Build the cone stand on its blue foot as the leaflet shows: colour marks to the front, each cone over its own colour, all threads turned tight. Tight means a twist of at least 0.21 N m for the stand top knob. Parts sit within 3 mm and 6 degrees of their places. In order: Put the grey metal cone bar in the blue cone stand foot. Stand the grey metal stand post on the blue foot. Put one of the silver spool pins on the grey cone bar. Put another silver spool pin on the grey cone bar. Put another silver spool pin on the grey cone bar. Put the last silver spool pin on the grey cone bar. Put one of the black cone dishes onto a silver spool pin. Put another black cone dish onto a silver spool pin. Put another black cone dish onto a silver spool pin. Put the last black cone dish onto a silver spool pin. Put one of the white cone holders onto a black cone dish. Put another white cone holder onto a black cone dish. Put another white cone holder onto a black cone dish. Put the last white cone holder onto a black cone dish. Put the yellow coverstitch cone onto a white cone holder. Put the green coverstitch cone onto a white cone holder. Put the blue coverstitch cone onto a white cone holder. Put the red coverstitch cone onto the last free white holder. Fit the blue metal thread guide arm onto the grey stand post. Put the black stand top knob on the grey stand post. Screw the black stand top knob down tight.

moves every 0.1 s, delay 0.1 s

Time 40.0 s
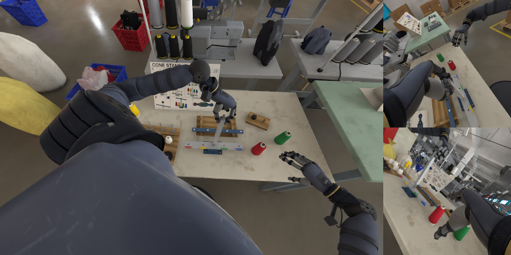C560 R600650288465580549458440568096t515488623i521606624m504606625r487607622l472604602e581616189 L527616329500597475400501502015t515470625i524441626m506440626r490457556l478458551e426590339 E544560

L500508500
L500511499
L500514498
L500513499
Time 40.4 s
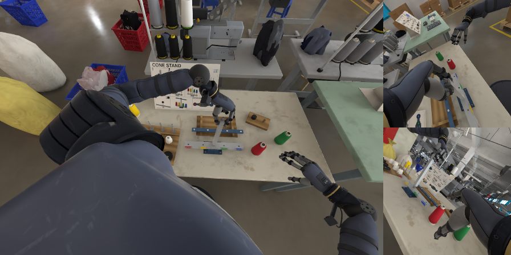C560 R600650288465580549458440568096t515488623i521606624m504606625r487607622l472604602e581616189 L527621328500597475400501502015t515470625i524441626m506440626r490457556l478458551e426592338 E544560

L500510500
L500506499
L500504499
L500502500
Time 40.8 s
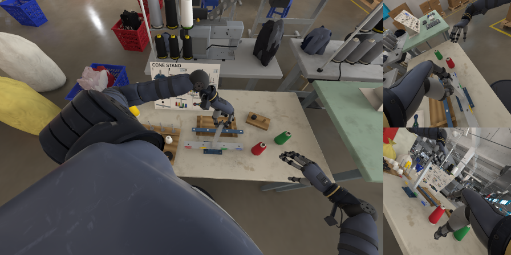C560 R600650288465580549458440568096t515488623i521606624m504606625r487607622l472604602e581616189 L527625328500597475400501502015t515470625i524441626m506440626r490457556l478458551e425593337 E544560

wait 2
Lt501494499i499505499m500502499
Lt500501500i500501500m500501500
Lt500501500i500498500m500498500
Lt500502500i500497500m500497500
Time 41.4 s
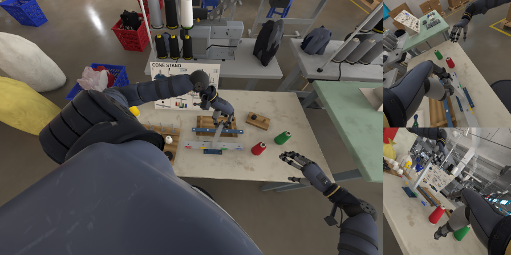C560 R600650288466580549458440568096t515488623i521606624m504606625r487607622l472604602e581616189 L527625328500597475400501502017t515472625i524441626m506440626r490457556l478458551e425593337 E544560

Lt500503500i500496500m500495500
Lt500507500i500490500m500492500r500501502l500501501
Lt500509499i500488499m500490500r500503503l501502505
Lt500505499r500501505l500501504
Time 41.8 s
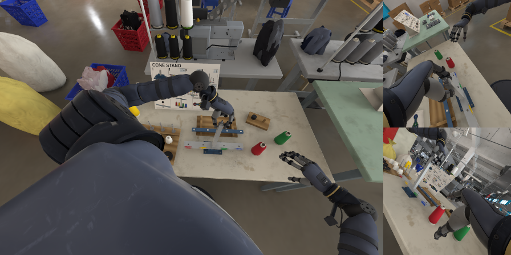C560 R600650288465580549458440568096t515488623i521606624m504606625r487607622l472604602e581616189 L527626328500597475400501502028t515476625i524434626m506433626r490458557l478459551e425593336 E544560

Lr500501503l501502504
Lm501498500r500500502l500501504
Lr500499504l501501504
Lr500500504l500499503
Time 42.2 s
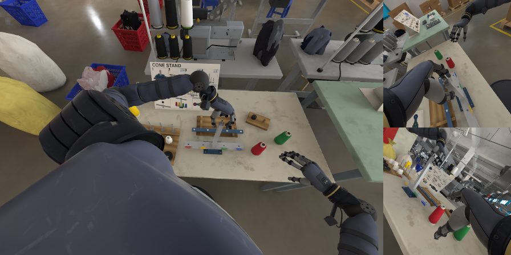C560 R600650288465580549458440568096t515488623i521606624m504606625r487607622l472604602e581616189 L527626328500597475400501502039t515480624i524426625m506427626r490459561l478461557e425593336 E544560

L500498500l501500502
L500496500
L499495500r500501501
Lr500501501
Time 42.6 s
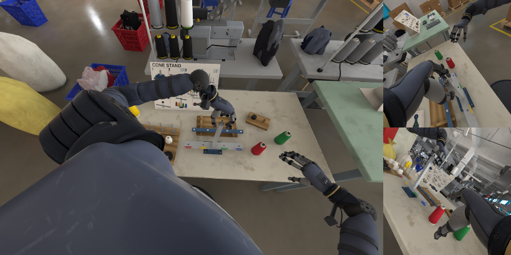C560 R600650288465580549458440568096t515488623i521606624m504606625r487607622l472604602e581616189 L527624328500597475400501502039t515480624i524426625m507426626r490459565l479461559e425593337 E544560

hold
Lr500500501
hold
R500498500 L501498500
R500493500e498494500 L501493500e500492500
R500485500e498485500 L500486500e499484500
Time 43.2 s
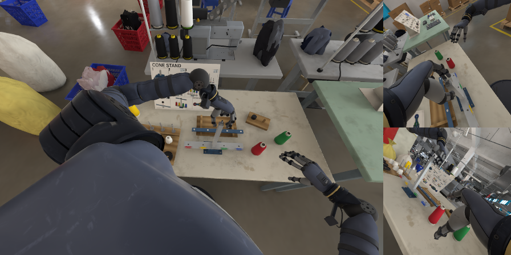C560 R600650288466580549458440568096t515488623i521606624m504606625r487607622l472604602e581616189 L527624328500597475400501502039t515480624i524426625m507426626r490460566l479461559e425593337 E544560

R500479500e499480499 L499479500e499479500
R500474499e500479498 L499474499e500478501
R500474500e500479498 L500474499e500478501
R500479500e500479499 L500479500e500479500
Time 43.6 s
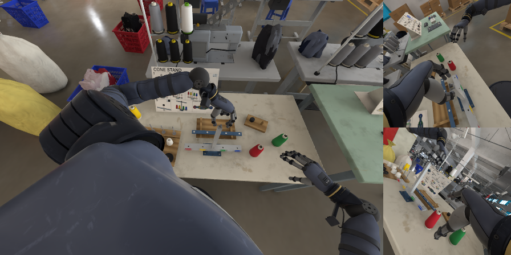C560 R600648288466580549458440568096t515488623i521606624m504606625r487607622l472604602e581617189 L527622328500597475400501502039t515480624i524426625m507426626r490460566l479461559e425593337 E544560

R500481500e500480500 L500481500e500480499
R500480500e499480500 L500480500e500480500
R500480500e499480500 L500480500e500480500
R500480500e500480499 L500480500e500480500
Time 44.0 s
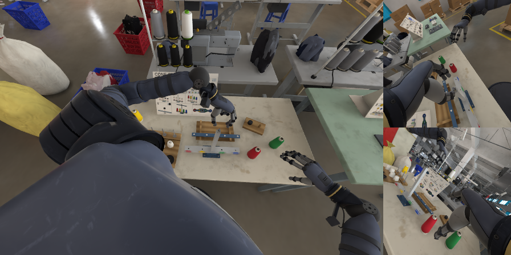C560 R600648288466580549458440568096t515488623i521606624m504606625r487607622l472604602e581617189 L527622328500597475400501502039t515480624i524426625m507426626r490460566l479461559e425593337 E544560

R500481500e500480499 L500481500e500481500
R500484500e499481500 L500484500e499482499
R500490500e498484501 L500490500e499485498
R500496500
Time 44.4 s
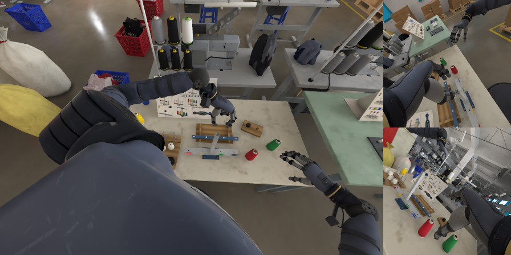C560 R600649288466580549458440568096t515488623i521606624m504606625r487607622l472604602e581617189 L527623328500597475400501502039t515480624i524426625m507426626r490460566l479461559e425593337 E544560

hold
hold
hold
hold
hold
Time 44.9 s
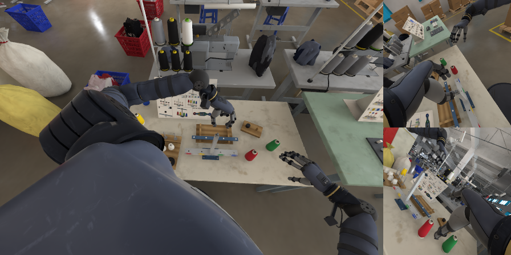C560 R600650288465580549458440568096t515488623i521606624m504606625r487607622l472604602e581616189 L527624328500597475400501502039t515480624i524426625m507426626r490460566l479461559e425593337 E544560

Lt500505502i498493502m499508495
Lt500516502i496481502m498522482
Lt501526500i494473499m499526466
Lt501526497i495476496m501519460
Li495486496m501510471
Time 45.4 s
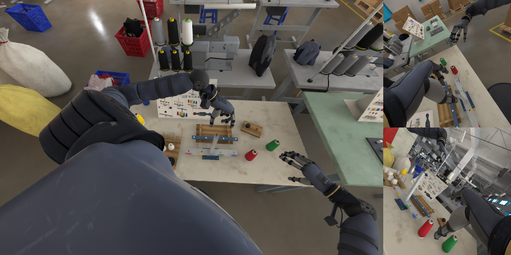C560 R600650288466580549458440568096t515488623i521606624m504606625r487607622l472604602e581616189 L527624328500597475400501502057t515499626i519404626m505451600r490460566l479461559e425593337 E544560

Lt500509498i497494498m501501485
Lm500501492
hold
Lm500501497
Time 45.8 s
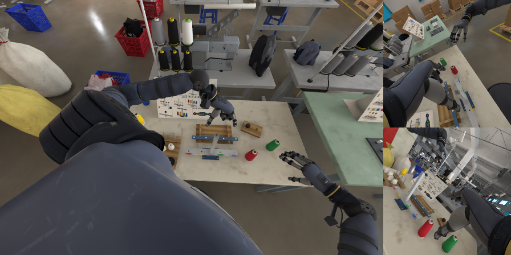C560 R600650288466580549458440568096t515488623i521606624m504606625r487607622l472604602e581616189 L527624328500597475400501502073t515512623i516394623m506455576r490460566l479461559e425593337 E544560

hold
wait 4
R499509500 L493507503501502500500t500498501i500506502
R499520500 L485515506501504500500t500489502i500517502
R499532500500501500500 L476523510502508500500t500488501i500517501
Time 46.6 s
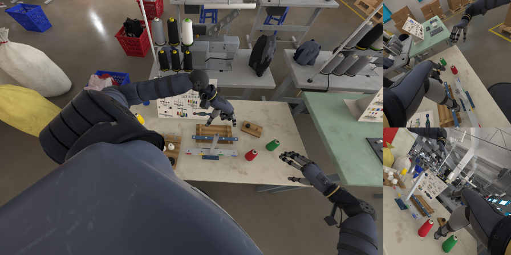C560 R600652288466580549458440568096t515488623i521606624m504606625r487607622l472604602e580616190 L526625329500597476400500503071t515512623i516395624m506456574r490460566l479461559e424592337 E544560

R499539499 L469530514503511500500t500487501i500512500
R499540499 L464534516504514499500i500511500
R500536499 L462535516504516499500i500513500
R500527500 L462534515505518499500t500498498i500512500
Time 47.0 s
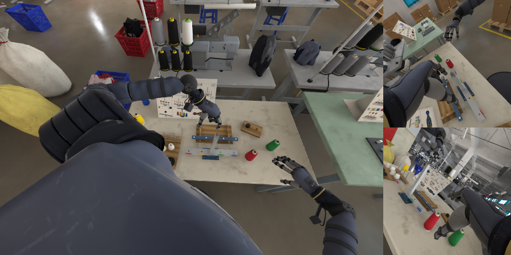C560 R600667287466580550459440568096t515488623i521606624m504606625r487607622l472604602e578618196 L513638334497598480402501519047t515497626i516414625m506456574r490460566l479461559e415587334 E544560

R500519500 L462532515505518498500t500493499i500512500
R501512500 L462531515505518498500t500490500i500510500
R500507499 L462531514505519498500t500489500i500505500
L462532514505519498500t500489500i500504500
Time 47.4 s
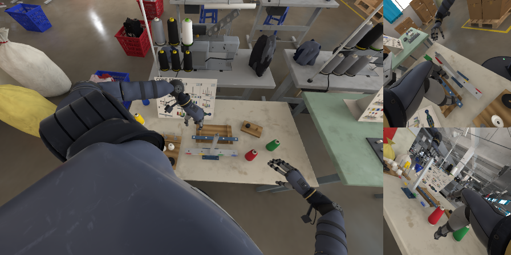C560 R599677287466580550459440568096t515488623i521606624m504606625r487607622l472604602e578618202 L496652342495599488410501544033t515491624i516430626m506456574r490460566l479461559e409583332 E544560

L462534514504518498500t500490500
R500500500 L462536514504518498500t499489500i499502500
L464537514504517497500t500498499i500504499
L468536512503515497500t500494499i500508498m500500498r500500498l500499498
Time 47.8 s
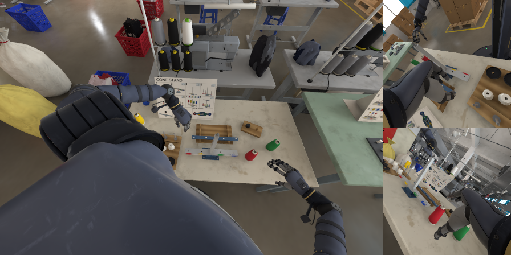C560 R599677287466580550459440568096t515488623i521606624m504606625r487607622l472604602e578618202 L479667348497600496426500567019t515478625i516433626m506456574r490460566l479461559e408585330 E544560

L473534509502513498500t500499500i500501500m500501500r499500500l500499500
L482528506502509499500t500494500i500502500m500500499r500500499
L491520504502505500500t500499500i500495501m500500501r500500501l500500501
L496513502501503500500t500499500
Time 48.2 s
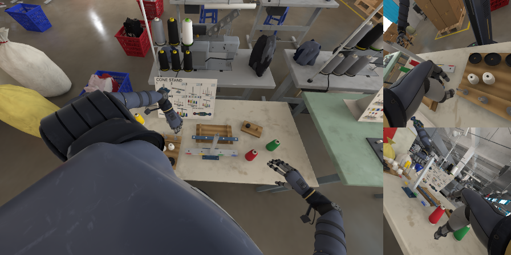C560 R599677287466580549459440569096t515488623i521606624m504606625r487607622l472604602e578618202 L468682353500600499440501580013t515474624i516437625m506457574r490460565l479460559e411592328 E544560

L499508501i499497500
hold
hold
hold
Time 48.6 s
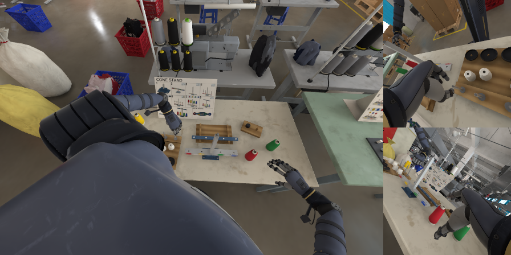C560 R599677287466580549459440569096t515488623i521606624m504606625r487607622l472604602e578618202 L467686353500600500442500581013t515473624i515434625m506456574r490460566l478461559e413594327 E544560

L499500500
hold
hold
hold
L501507500
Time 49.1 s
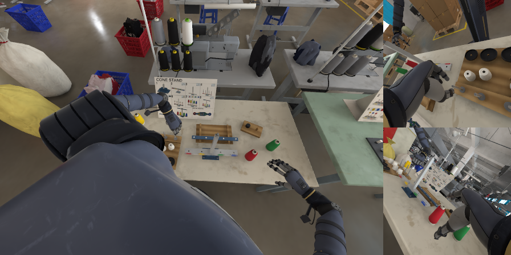C560 R599677287466580549459440569096t515488623i521606624m504606625r487607622l472604602e578618202 L467686353500600500442500581013t515473624i515434625m506456574r490460566l478461559e413594327 E544560

L501515500
L500519500
L500519501
L500516500
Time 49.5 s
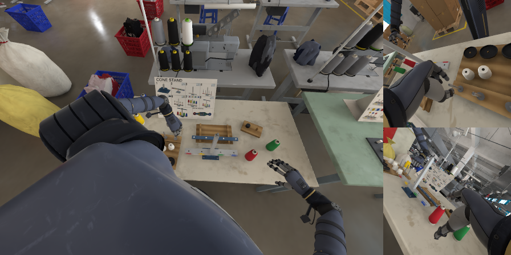C560 R599677287466580549459440569096t515488623i521606624m504606625r487607622l472604602e578618202 L467693354500600500442500581013t515473624i515434625m506456574r490460566l478461559e417598327 E544560

L500512500
L500508500
L500504500
L500502500
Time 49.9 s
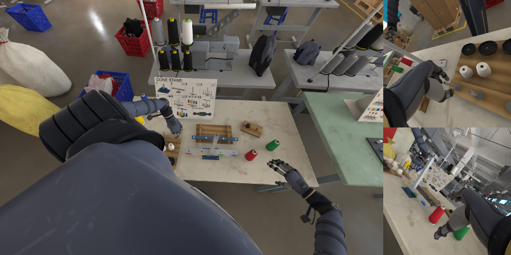C560 R599677287466580549459440569096t515488623i521606624m504606625r487607622l472604602e578618202 L467697354500600500442500581013t515473624i515434625m506456574r490460566l478461559e421601326 E544560

hold
hold
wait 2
Lt500495500i500504500
hold
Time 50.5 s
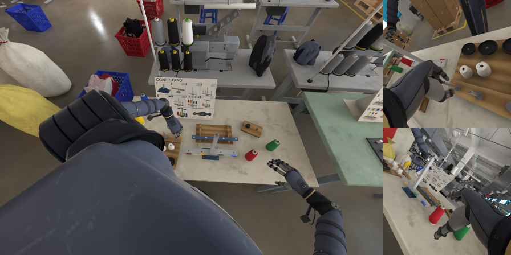C560 R599677287466580549459440569096t515488623i521606624m504606625r487607622l472604602e578618202 L467698354500600500442500581013t515473624i515434625m506456574r490460566l478461559e421601326 E544560

Lt500495500
Lt500496500i501504500
Lt500496500i501504500
Lt500496500i501504500
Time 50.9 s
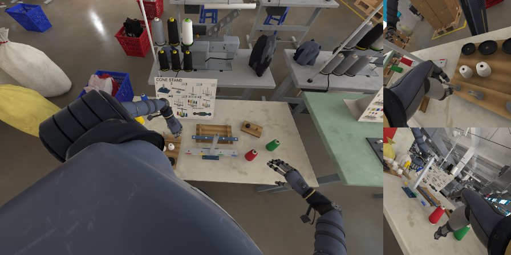C560 R599677287466580549459440569096t515488623i521606624m504606625r487607622l472604602e578618202 L467698354500600500442500581005t515467624i516439625m506456574r490460566l478461559e421601326 E544560

Lt500496500i500504500
Lt500496500i500504500
Lt500496500i500504500
Lt500499500i500501500
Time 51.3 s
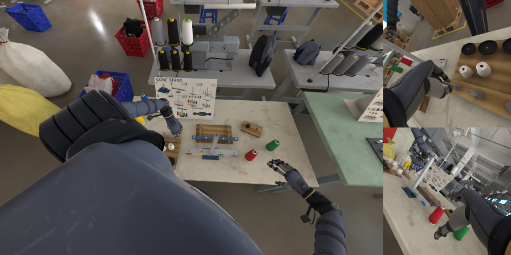C560 R599677287466580549459440569096t515488623i521606624m504606625r487607622l472604602e578618202 L467698354500600500442500581000t515463625i516443626m506456574r490460566l478461559e421601326 E544560

Lt500495498i501505498m500500499r500500499l501500499
Lt500492497i501508497m500500497r500500497l501500497
L500498500
L500493500t501491497i501508497m500500497r500500497
L500491500m500500497r500500497l501500498
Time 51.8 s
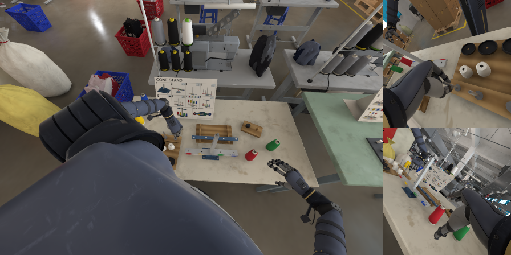C560 R599677287466580549459440569096t515488623i521606624m504606625r487607622l472604602e578618202 L467697354500600500442500581000t515462624i516444625m506456572r490460563l479461557e421601326 E544560

L500493499t501492498m500500497l501500498
L500496500m500500497r500500497l500500498
L500498500m500500497r500500497l500500498
hold
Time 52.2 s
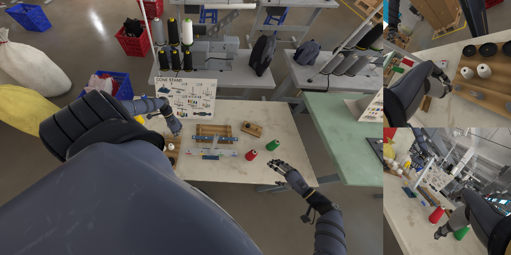C560 R599677287466580550459440569096t515488623i521606624m504606625r487607622l472604602e578618202 L467695354500600500442500581000t515462624i516444625m506456568r490460561l479461555e419600326 E544560

Lt501492497m500500497r500499497l500499498
hold
L502495499
L505487498m500499498r500499499l500499499
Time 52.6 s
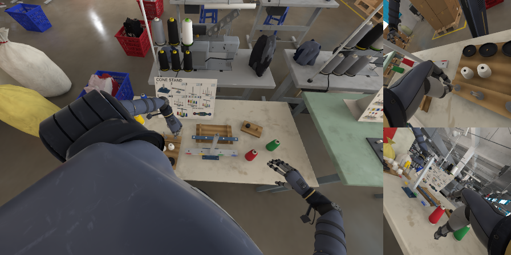C560 R599677287466580549459440569096t515488623i521606624m504606625r487607622l472604602e578618202 L467694353500600500442500581000t515462624i516444625m507456565r490459557l479460552e418599326 E544560

L514481498500501500500
L528480498500502500500
L540481499500503500500m500500499r499498499l500499499
L548482502500504500500
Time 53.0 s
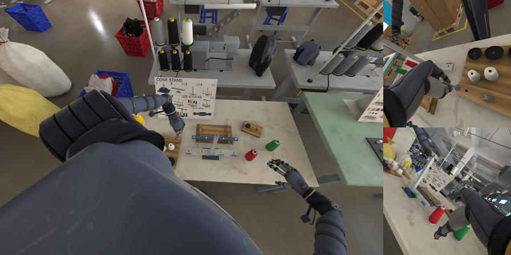C560 R600677287466580549459440569096t515488623i521606624m504606625r487607622l472604602e579618202 L474687353500600500443500582000t515462624i516444625m507455563r490459557l478459551e418597328 E544560

L551483505500505500500
L551485505500505500500
L551486503500505500500
L552487501500506500500
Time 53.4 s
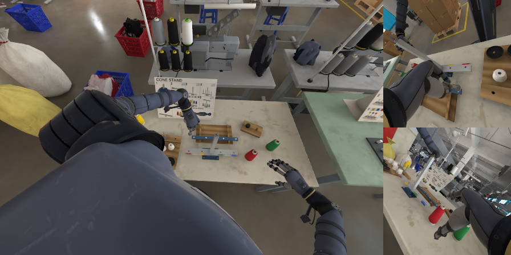C560 R599677287466580549459440569096t515488623i521606624m504606625r487607622l472604602e578618202 L495680354500600500449500586000t515462624i516444625m507455563r490457556l478458551e430601332 E544560

L552489497500507500500
L552492493500507500500
L550495487500506500500
L548498479501506500500e539502499
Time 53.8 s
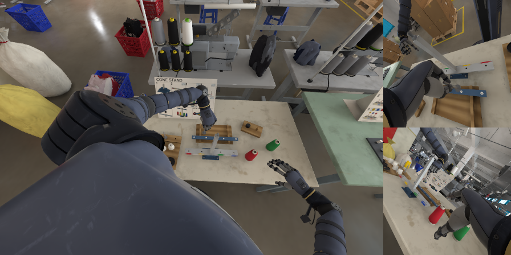C560 R599677287466580549459440569096t515488623i521606624m504606625r487607622l472604602e578618202 L518676353500600500458500591000t515462624i516444625m507455563r490457556l478458551e450604335 E544560

L542503470501507500500e533504495
L534508463500507499500
L524513460500506499500
L516515463500505500500
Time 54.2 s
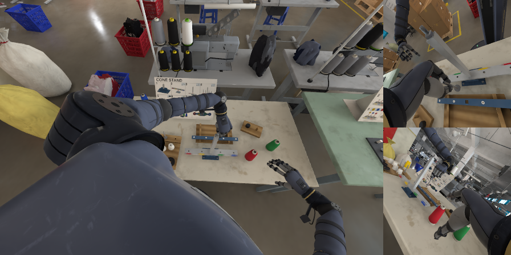C560 R599678287466580549459440569096t515488623i521606624m504606625r487607622l472604602e578618202 L537677341500600500467500594000t515462624i516444625m507455563r490457556l478458551e465606333 E544560

L509516470500503500500
L503515480500502500500
L500512490
L500508496
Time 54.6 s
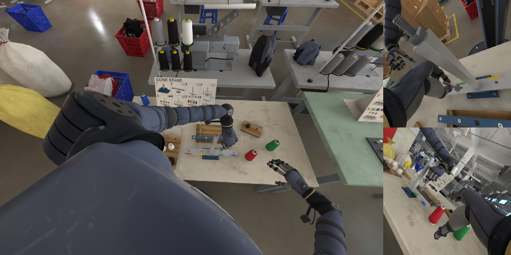C560 R599677287466580550459440569096t515488623i521606624m504606625r487607622l472604602e578618202 L541684328500600500472500596000t515462624i516444625m507455563r490457556l478458551e469610328 E544560

L500505499
hold
hold
hold
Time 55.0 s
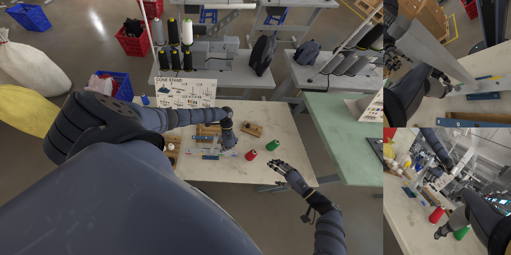C560 R599677287466580549459440569096t515488623i521606624m504606625r487607622l472604602e578618202 L541687327500600500473500596000t515462624i516444625m507455563r490457556l478458551e470611326 E544560

hold
hold
L500501500
L500502499
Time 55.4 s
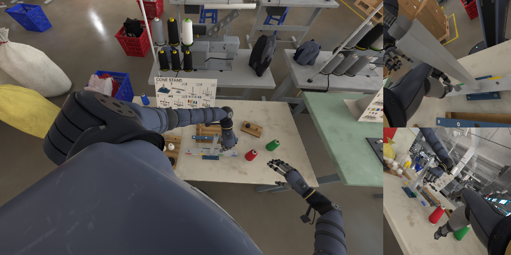C560 R599677287466580549459440569096t515488623i521606624m504606625r487607622l472604602e578618202 L541687327500600500472500596000t515462624i516444625m507455563r490457556l478458551e470611326 E544560

L500504499
L500506499
L500507500
L500507500
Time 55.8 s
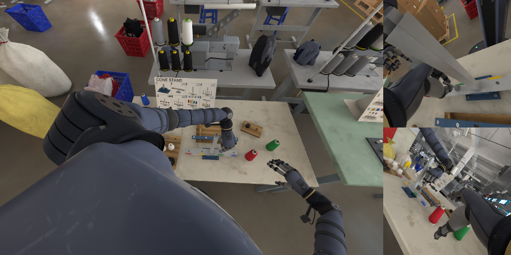C560 R599677287466580549459440569096t515488623i521606624m504606625r487607622l472604602e578618202 L541688327500600500472500596000t515462624i516444625m507455563r490457556l478458551e471611326 E544560

L500506500
L499506501
R500500500 L499505501
L499504501
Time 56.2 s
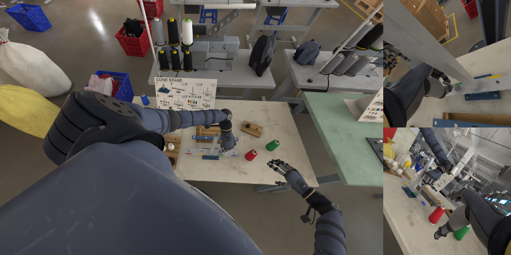C560 R599677287466580549459440569096t515488623i521606624m504606625r487607622l472604602e578618202 L541691327500600500472500596000t515462624i516444625m507455563r490457556l478458551e472612325 E544560

hold
hold
L500500500t502492498
hold
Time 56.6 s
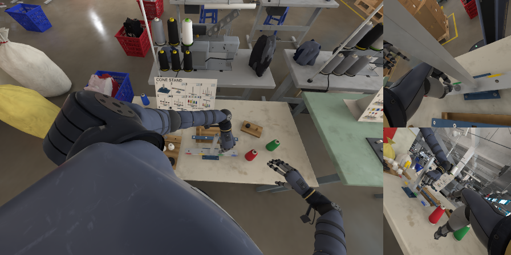C560 R599678287466580549459440569096t515488623i521606624m504606625r487607622l472604602e578618202 L541692327500600500472500596000t515462624i516444625m507455563r490457556l478458551e473612325 E544560

Lt502494498i501506498
Lt500498499i500502499
Lt499501500i500499500
Lt500502500i500498500
Lt500503500i500497500
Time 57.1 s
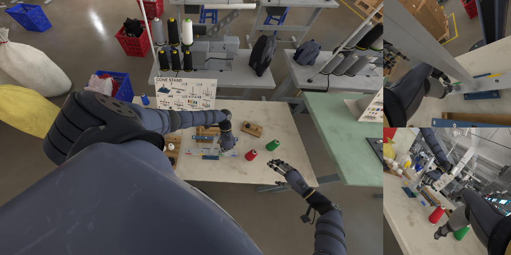C560 R599678287466580549459440569096t515488623i521606624m504606625r487607622l472604602e578618202 L541693327500600500472500596000t515464624i516443625m507455563r490457556l478458551e473612325 E544560

Lt500504500i499496500
Lt500508500i499492500m500501505r500502504l501502503
Lm500501504r500501504l501503505
Lt500505500i500495500m500501508r500502507l500501503
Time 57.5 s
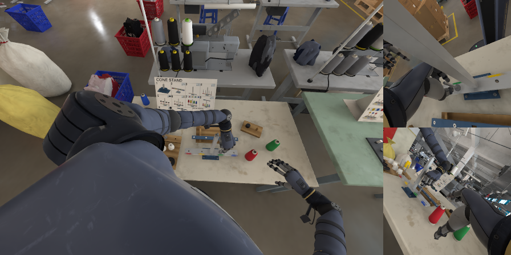C560 R599678287466580550459440569096t515488623i521606624m504606625r487607622l472604602e578618202 L541693327500600500472500596008t515469624i515437625m507456565r490458558l478459552e473612325 E544560

Lm500500504l500501505
Li500499500m500499504r500500504
L500499500m500500502r500500502l501501504
L500497500m500500502r500500502
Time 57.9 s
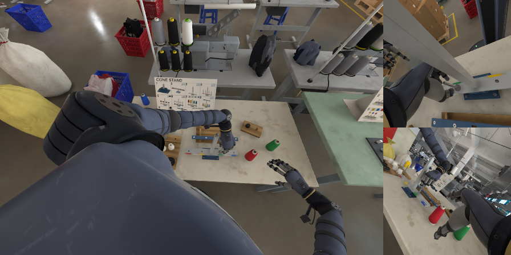C560 R599678287466580549459440569096t515488623i521606624m504606625r487607622l472604602e578618202 L541692327500600500472500596013t515473624i516434625m507456571r490459564l478461558e473612325 E544560

L500490500m499500502
L499481501m499500502r500500502
L498475505500499500500
L498472510500497500500
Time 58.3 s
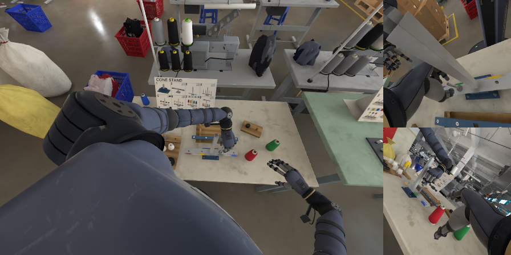C560 R599678287466580549459440569096t515488623i521606624m504606625r487607622l472604602e578618202 L541687327500600500472500596013t515473624i515433625m506456573r490459566l479461559e470611326 E544560

L494471521500494500500m500500501
L489472532499491500500
L482474537499489500500
L475475537500487500500
